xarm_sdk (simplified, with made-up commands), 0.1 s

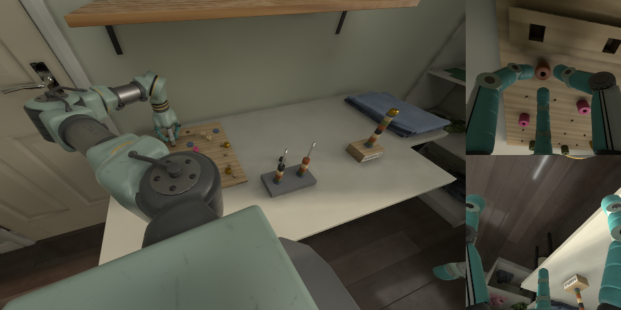R 450 -34 227, 0 0 -100, 0 100 0, 142, tips 0 -82 147, 71 41 147, -71 41 147. L 32 717 48, 0 0 -100, 82 58 0, 29, tips 0 23 146, 19 -11 147, -20 -12 147. Base. Head 67 46. Camera 54 77 551, 27 64 -72, 92 -38 0
right.set_servo_cartesian([450.5, -34.3, 226.9, -180.0, -0.1, -180.0])
right.set_gripper_position(850)
right.move_thumb(0.0, -81.8, 146.7)
right.move_index(70.7, 40.8, 146.7)
right.move_middle(-70.7, 40.8, 146.7)
left.set_servo_cartesian([31.9, 717.4, 47.7, 180.0, 0.2, 125.3])
left.set_gripper_position(174)
left.move_thumb(0.0, 22.7, 146.4)
left.move_index(19.3, -11.0, 146.8)
left.move_middle(-19.6, -11.7, 146.6)
base.move(0.0, 0.0, 0.0)
head.move(67.4, 45.8)

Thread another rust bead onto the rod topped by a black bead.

right.set_servo_cartesian([450.6, -34.0, 226.9, -180.0, -0.1, -180.0])
left.set_servo_cartesian([32.3, 717.5, 30.1, 180.0, 0.2, 125.3])
left.set_gripper_position(172)
left.move_thumb(0.0, 22.2, 146.3)
left.move_index(19.4, -11.0, 146.8)
left.move_middle(-20.2, -11.5, 146.6)
base.move(0.0, 0.1, 0.0)
head.move(67.3, 45.8)
